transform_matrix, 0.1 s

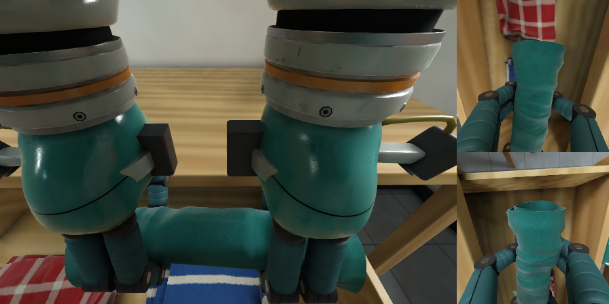R 272 -45 790, -2 0 -100, -100 -1 2, 12, tips 0 -15 144, 12 14 145, -12 14 145. L 280 76 784, 0 -1 -100, 100 1 0, 18, tips 0 21 144, 12 -14 146, -12 -15 146. Base. Head 0 38. Camera 188 0 971, 79 0 -61, 0 -100 0
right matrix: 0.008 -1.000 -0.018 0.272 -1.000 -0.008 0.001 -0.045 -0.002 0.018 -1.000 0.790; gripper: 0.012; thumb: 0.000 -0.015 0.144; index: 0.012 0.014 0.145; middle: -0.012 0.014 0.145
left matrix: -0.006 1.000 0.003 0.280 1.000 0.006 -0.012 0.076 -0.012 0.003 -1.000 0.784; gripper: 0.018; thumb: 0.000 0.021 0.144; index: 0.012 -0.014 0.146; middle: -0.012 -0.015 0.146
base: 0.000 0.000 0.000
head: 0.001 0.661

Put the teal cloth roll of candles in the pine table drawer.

right matrix: 0.008 -1.000 -0.020 0.260 -1.000 -0.008 0.002 -0.045 -0.003 0.020 -1.000 0.746; gripper: 0.000; thumb: 0.000 -0.008 0.141; index: 0.012 0.010 0.144; middle: -0.012 0.009 0.144
left matrix: -0.008 1.000 0.001 0.268 1.000 0.008 -0.009 0.076 -0.009 0.001 -1.000 0.739; gripper: 0.003; thumb: 0.000 0.012 0.142; index: 0.012 -0.006 0.144; middle: -0.012 -0.007 0.143
